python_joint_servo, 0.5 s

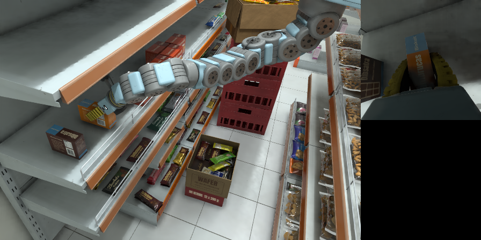R joints -52 26 -19 6 -49 -26 -122, 435 768 820, 66 35 -67, 47 -88 0, 41. Torso joints 26. Base. Camera -321 1034 1411, 58 -52 -63, -64 -77 4
arm.servo_j([-0.906, 0.453, -0.336, 0.106, -0.851, -0.459, -2.123])
arm.gripper.move(0.041)
torso.move(0.026)
base.move(0.000, 0.000, 0.000)

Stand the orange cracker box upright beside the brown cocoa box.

arm.servo_j([-0.907, 0.452, -0.332, 0.104, -0.849, -0.455, -2.116])
arm.gripper.move(0.032)
